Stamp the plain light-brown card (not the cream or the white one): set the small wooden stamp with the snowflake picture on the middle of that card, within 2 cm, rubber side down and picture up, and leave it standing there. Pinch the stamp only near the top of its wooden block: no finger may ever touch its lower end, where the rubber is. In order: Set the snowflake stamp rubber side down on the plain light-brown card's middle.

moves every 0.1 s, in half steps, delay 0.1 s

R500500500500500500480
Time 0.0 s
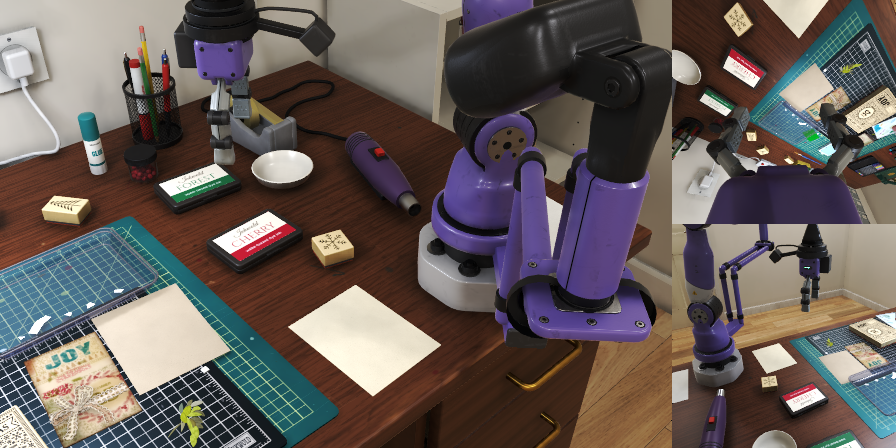C537 R475594413500600500491500400082

R510508510500494500500
R527524525500484500500
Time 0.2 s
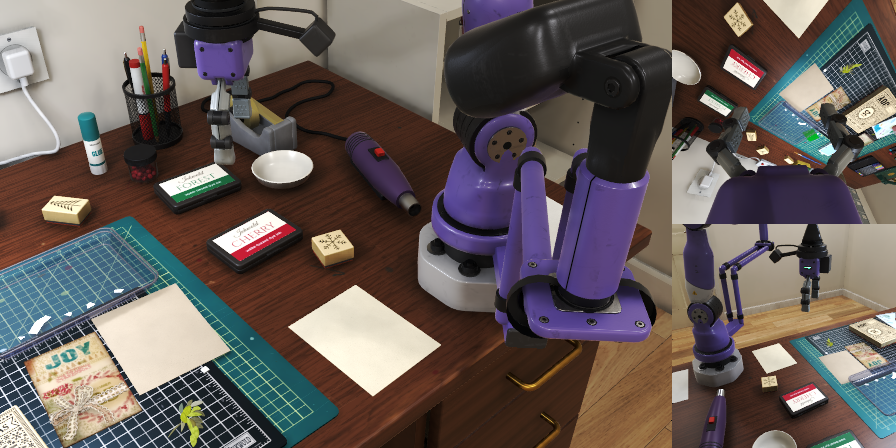C537 R475594413500600500492500400082

R543540539500480500500
R555552548500478500500
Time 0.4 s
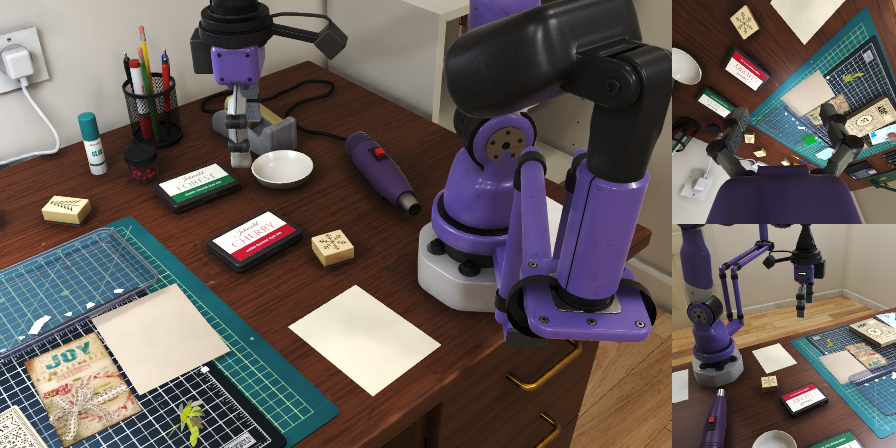C537 R479597416499600500499500400082

R559564550502478498500
R555572548502478498500
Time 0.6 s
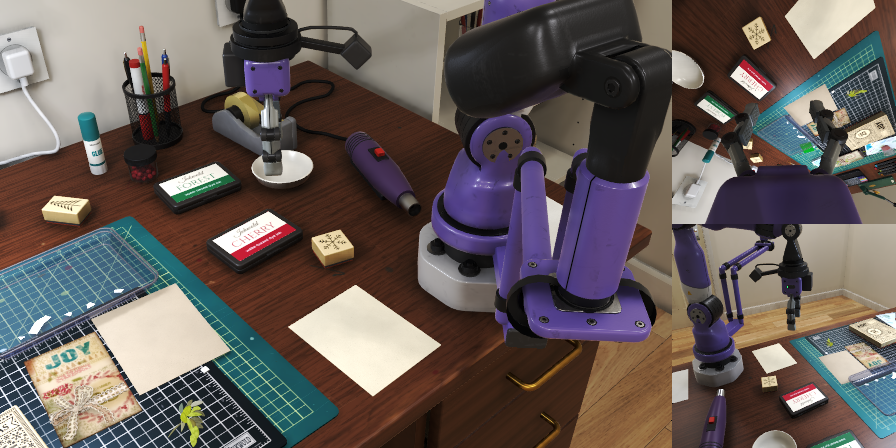C537 R486604422499600499508499400061

R549578545502478500500
R543584539502478500500
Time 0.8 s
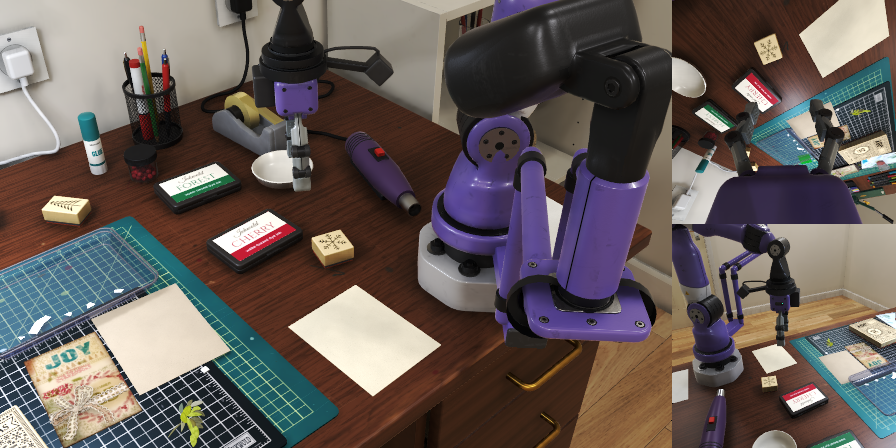C537 R492612427500600499516499401062

R535582529502478498500
R527576521502478498500
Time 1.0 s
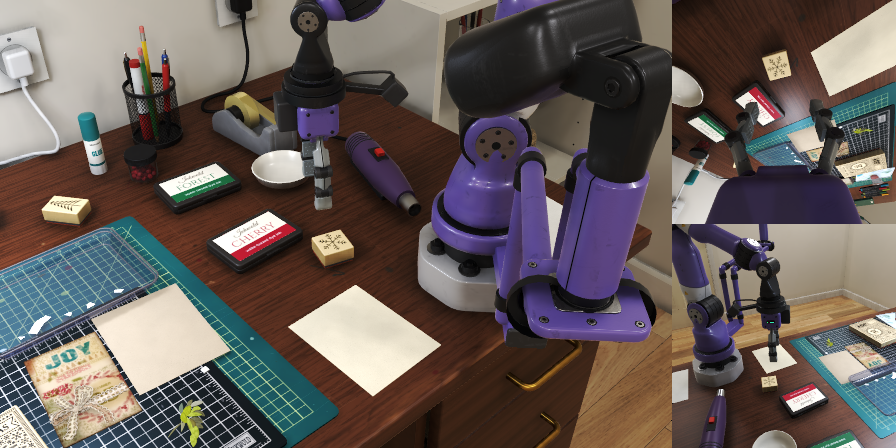C537 R496622431500600499524500403062

R516558514502478500500
R508540508500478500500
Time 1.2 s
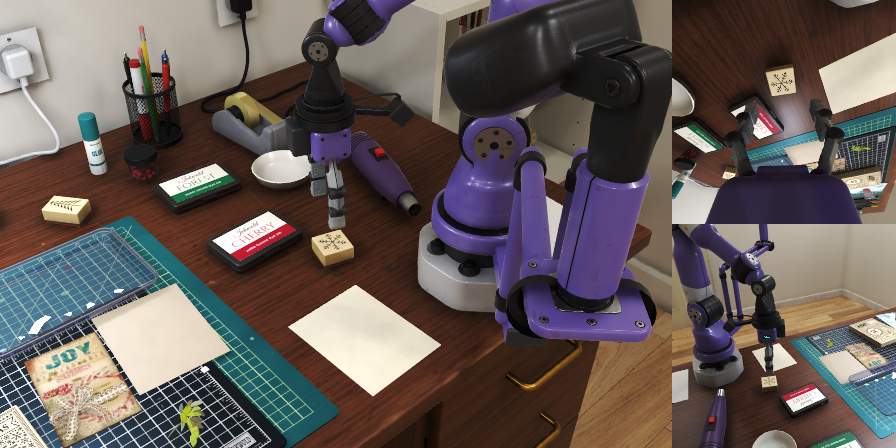C537 R499630433500600500532500405062

R504522504500484500500
R502508502
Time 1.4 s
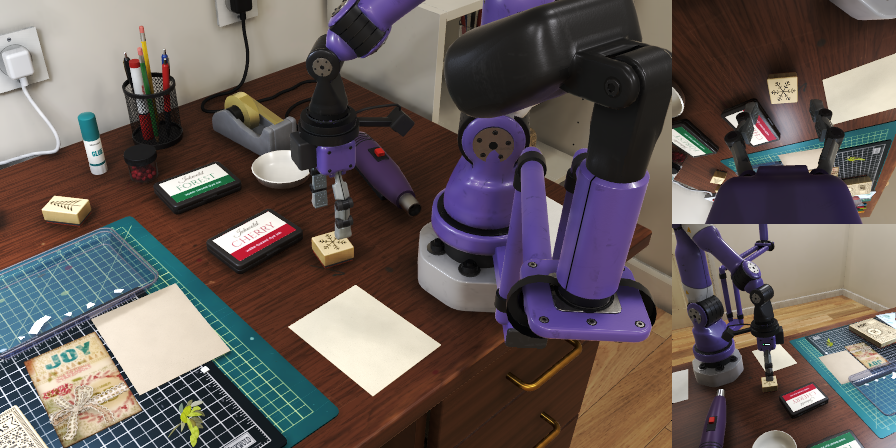C537 R499634434500600499540499408062

R500502500
hold
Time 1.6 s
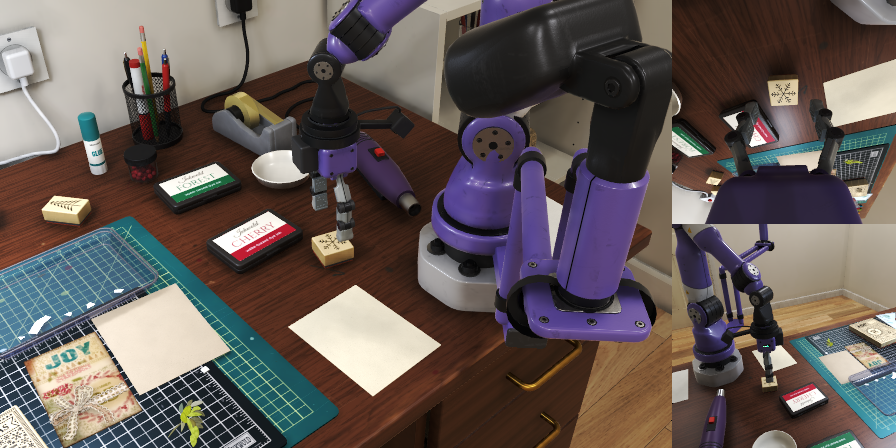C537 R499634434500600500541500409062

hold
R500504500
R500522500
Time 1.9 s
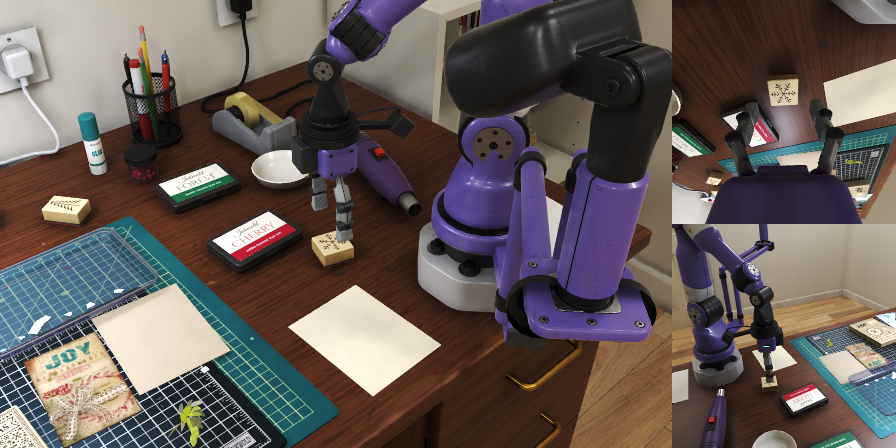C537 R499635434500600500541500409062

R500540500
R500540502
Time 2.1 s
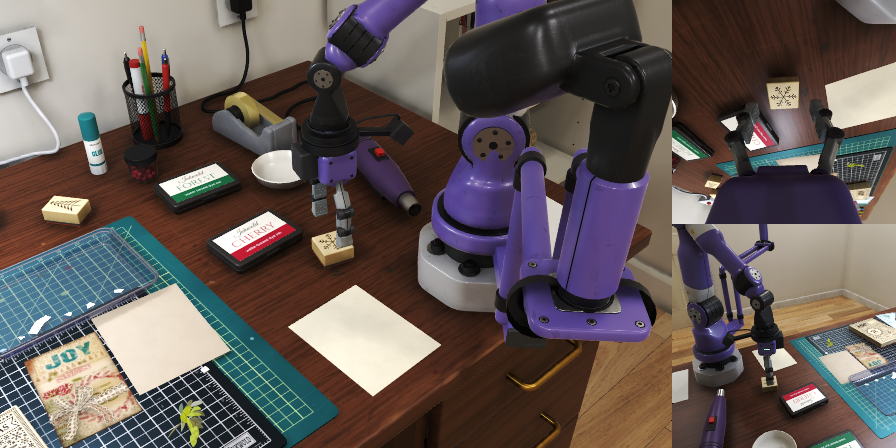C537 R499638434500600500541500409062

R500528502
R500512500
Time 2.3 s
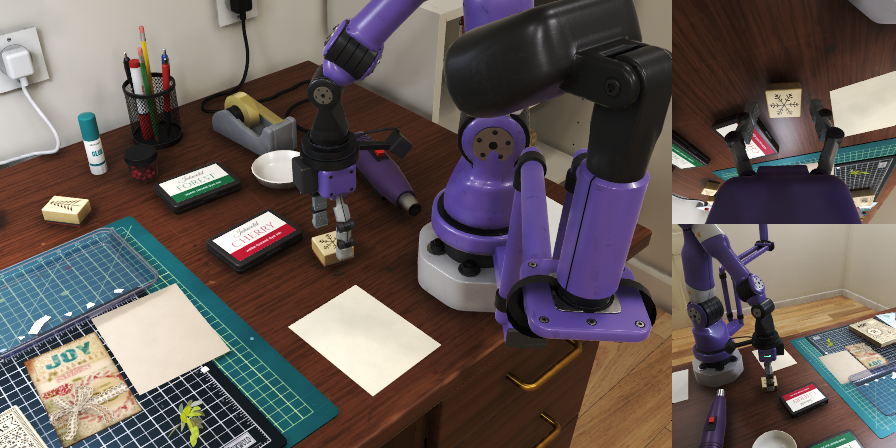C537 R499642434500600500541500409062

hold
R500500500
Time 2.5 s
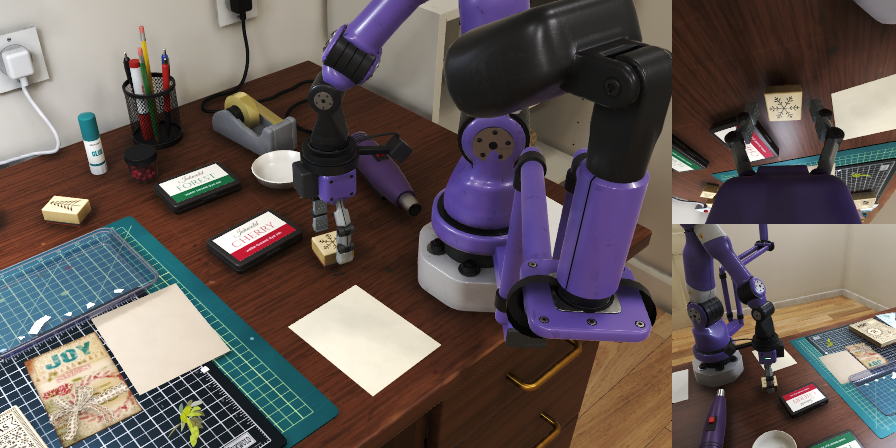C537 R499643434500600500541500409062

R500500500500500500460
R500500500500500500460
R500500500500500500460
hold
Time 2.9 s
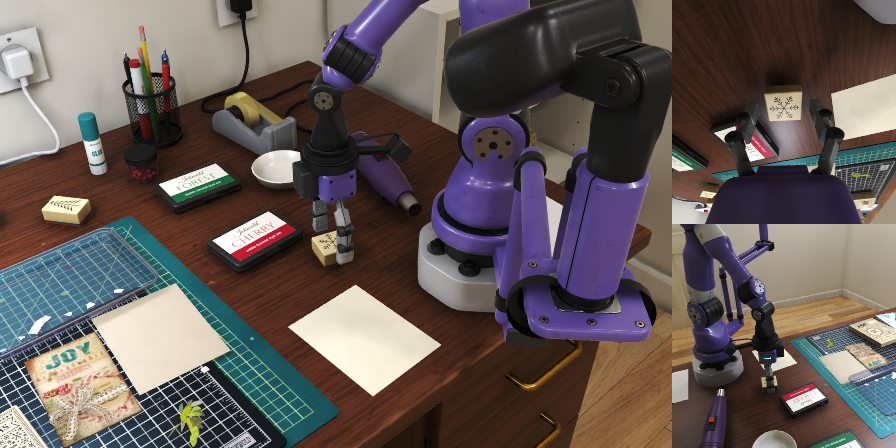C537 R499643434500600500541500409062

hold
R500500500500500500460
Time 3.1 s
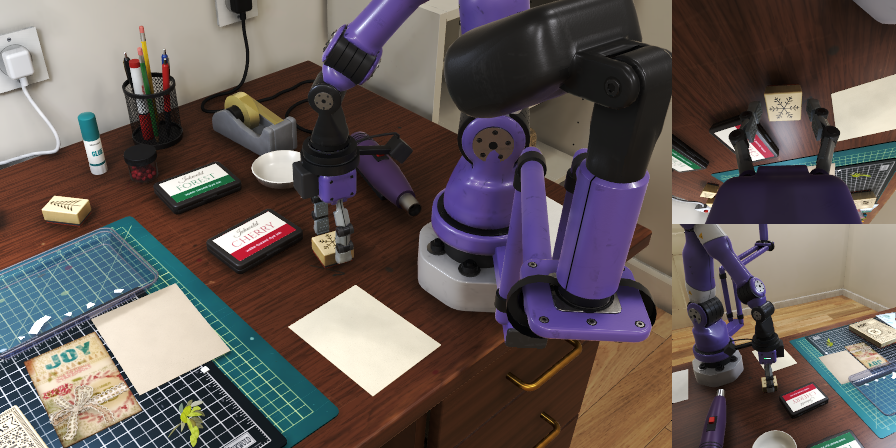C537 R499643434500600500541500409047

R500502500500500500490
R500502500500500500490
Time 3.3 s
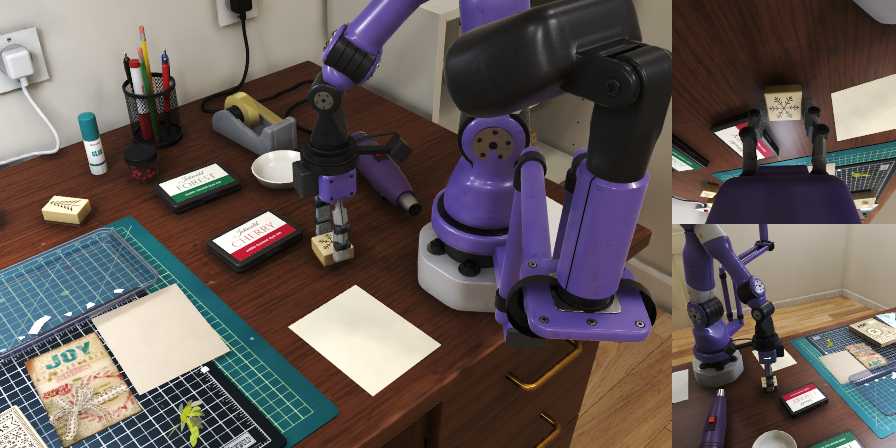C537 R499643434500600500541500409041

R500502500500500500490
hold
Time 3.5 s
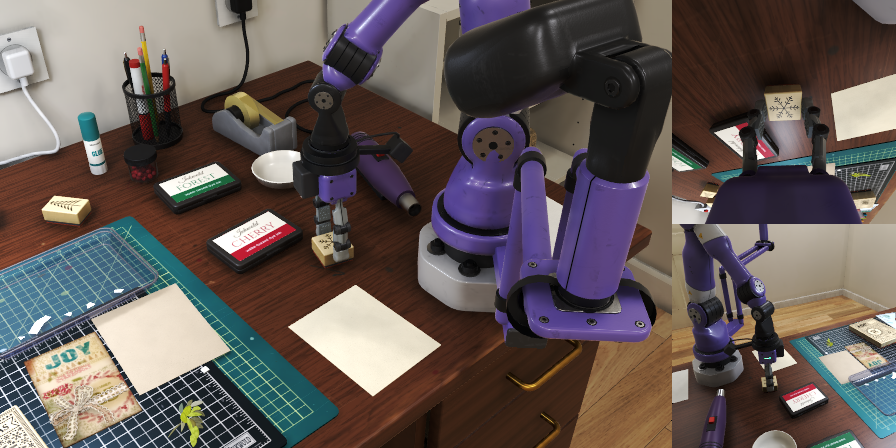C537 R499643434500600500541500409041

hold
hold
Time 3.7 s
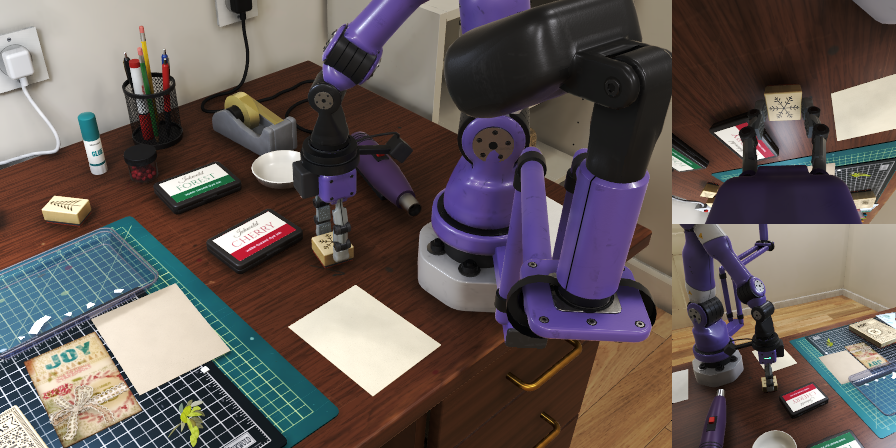C537 R499643434500600500541500409041

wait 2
R500478500
R494454496
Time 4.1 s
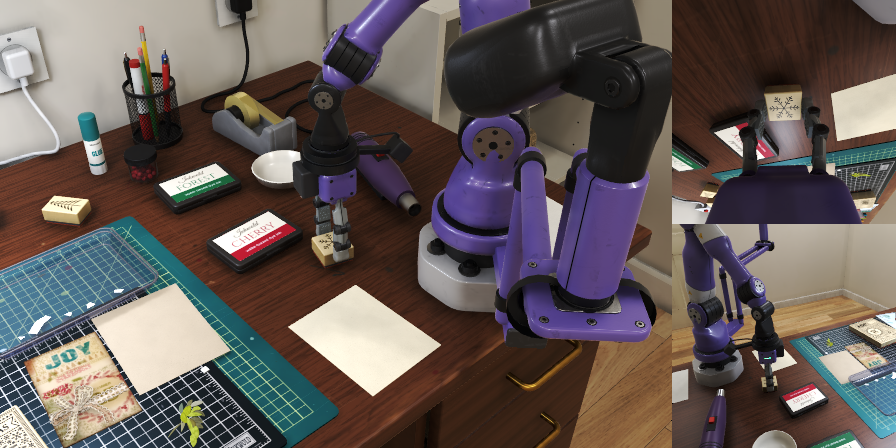C537 R499643434500600500541500409041

R469452479
R445460460
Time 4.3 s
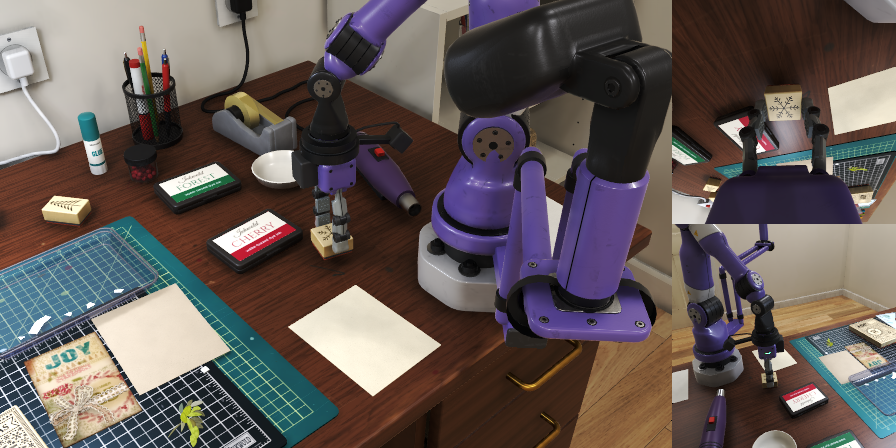C537 R499638433500600500541500409041

R428476448
R420492442500500500500
